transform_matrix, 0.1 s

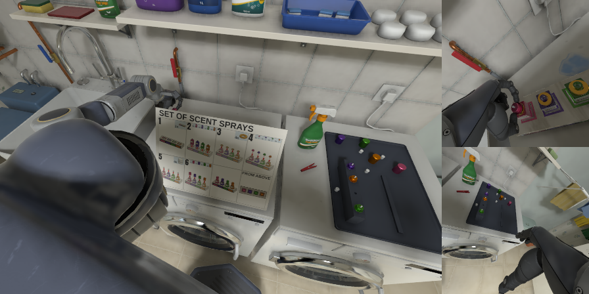R 344 -342 255, 0 0 -100, 100 0 0, 96, tips 15 -12 123, 21 106 124, 4 106 125, -13 107 122, -28 104 102. L 480 640 83, 0 0 -100, -93 -37 0, 8, tips 8 -30 108, 27 -62 110, 7 -45 69, -10 -42 62, -22 -41 56. Base. Head 39 52. Camera 90 47 677, 48 39 -79, 63 -78 0
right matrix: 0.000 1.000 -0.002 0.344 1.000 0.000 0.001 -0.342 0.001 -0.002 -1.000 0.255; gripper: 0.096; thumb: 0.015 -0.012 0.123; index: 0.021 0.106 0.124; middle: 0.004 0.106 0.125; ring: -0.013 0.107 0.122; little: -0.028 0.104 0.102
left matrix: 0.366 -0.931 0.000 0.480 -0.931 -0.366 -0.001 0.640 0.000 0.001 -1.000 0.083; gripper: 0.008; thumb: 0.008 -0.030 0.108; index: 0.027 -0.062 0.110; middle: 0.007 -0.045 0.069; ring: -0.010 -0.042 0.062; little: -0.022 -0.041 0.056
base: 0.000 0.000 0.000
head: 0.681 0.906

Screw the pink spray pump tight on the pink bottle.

right matrix: 0.000 1.000 -0.002 0.344 1.000 0.000 0.001 -0.341 0.001 -0.002 -1.000 0.255
left matrix: 0.366 -0.931 -0.001 0.480 -0.931 -0.366 -0.001 0.640 0.001 0.002 -1.000 0.081; gripper: 0.000; thumb: 0.006 -0.032 0.107; index: 0.029 -0.060 0.109; ring: -0.010 -0.042 0.061; little: -0.021 -0.041 0.056
